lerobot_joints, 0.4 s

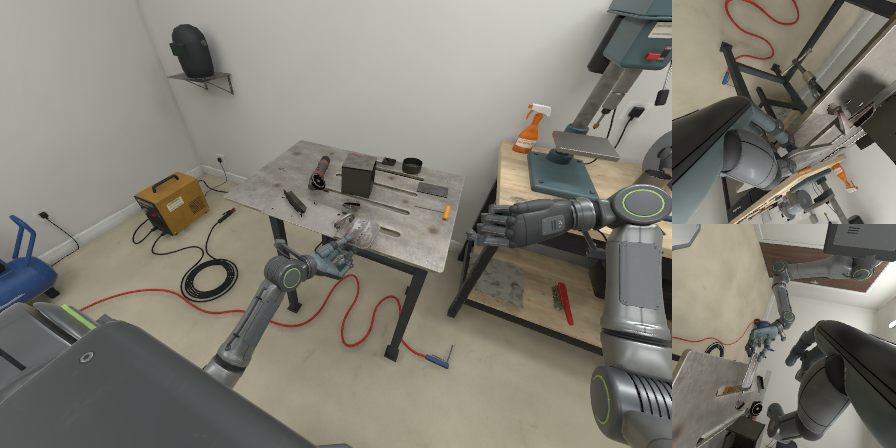R joints 47 16 84 90 -101 -124, 686 -70 1095, 44 74 -50, -86 51 0, 39, tips 18 17 138, 18 94 139, 8 52 89, -11 48 79, -25 47 71. L joints 1 11 116 34 -53 158, 645 244 936, 88 -41 24, -23 8 97, 0, tips 19 -45 148, 32 -63 149, 1 -63 148, -11 -44 76, -24 -45 69. Torso joints 776. Head 26 42. Camera 131 37 1511, 66 33 -67, 44 -90 0
{"right_j1.pos": 46.7, "right_j2.pos": 16.3, "right_j3.pos": 84.3, "right_j4.pos": 90.1, "right_j5.pos": -101.3, "right_j6.pos": -123.7, "right_grip.pos": 34, "right_thumb_x.pos": 17.6, "right_thumb_y.pos": 16.6, "right_thumb_z.pos": 138.3, "right_index_x.pos": 18.1, "right_index_y.pos": 94.2, "right_index_z.pos": 138.9, "right_middle_x.pos": 7.6, "right_middle_y.pos": 52.0, "right_middle_z.pos": 88.5, "right_ring_x.pos": -11.4, "right_ring_y.pos": 47.9, "right_ring_z.pos": 78.5, "right_little_x.pos": -25.1, "right_little_y.pos": 46.7, "right_little_z.pos": 70.5, "left_j1.pos": 1.3, "left_j2.pos": 11.5, "left_j3.pos": 116.2, "left_j4.pos": 34.1, "left_j5.pos": -52.7, "left_j6.pos": 158.0, "left_grip.pos": 0, "left_thumb_x.pos": 19.1, "left_thumb_y.pos": -45.0, "left_thumb_z.pos": 147.8, "left_index_x.pos": 32.0, "left_index_y.pos": -63.2, "left_index_z.pos": 149.0, "left_middle_x.pos": 1.3, "left_middle_y.pos": -62.9, "left_middle_z.pos": 148.0, "left_ring_x.pos": -11.4, "left_ring_y.pos": -44.1, "left_ring_z.pos": 75.9, "left_little_x.pos": -23.8, "left_little_y.pos": -44.9, "left_little_z.pos": 68.9, "t1.pos": 775.9, "pan.pos": 26.3, "tilt.pos": 42.1}

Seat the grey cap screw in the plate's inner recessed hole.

{"right_j1.pos": 46.6, "right_j2.pos": 16.3, "right_j3.pos": 84.4, "right_j4.pos": 90.2, "right_j5.pos": -101.3, "right_j6.pos": -123.7, "right_grip.pos": 34, "right_thumb_x.pos": 17.5, "right_thumb_y.pos": 16.5, "right_thumb_z.pos": 138.2, "right_index_x.pos": 18.1, "right_index_y.pos": 94.2, "right_index_z.pos": 139.0, "right_middle_x.pos": 7.5, "right_middle_y.pos": 52.0, "right_middle_z.pos": 88.6, "right_ring_x.pos": -11.4, "right_ring_y.pos": 48.0, "right_ring_z.pos": 78.5, "right_little_x.pos": -25.1, "right_little_y.pos": 46.6, "right_little_z.pos": 71.3, "left_j1.pos": -0.1, "left_j2.pos": 9.8, "left_j3.pos": 112.3, "left_j4.pos": 34.6, "left_j5.pos": -48.5, "left_j6.pos": 154.3, "left_grip.pos": 0, "left_thumb_x.pos": 17.8, "left_thumb_y.pos": -85.2, "left_thumb_z.pos": 126.8, "left_index_x.pos": 23.9, "left_index_y.pos": -44.6, "left_index_z.pos": 140.2, "left_middle_x.pos": 6.0, "left_middle_y.pos": -47.5, "left_middle_z.pos": 139.0, "left_ring_x.pos": -11.6, "left_ring_y.pos": -43.7, "left_ring_z.pos": 75.7, "left_little_x.pos": -22.8, "left_little_y.pos": -45.2, "left_little_z.pos": 69.2, "t1.pos": 776.1, "pan.pos": 26.3, "tilt.pos": 42.0}
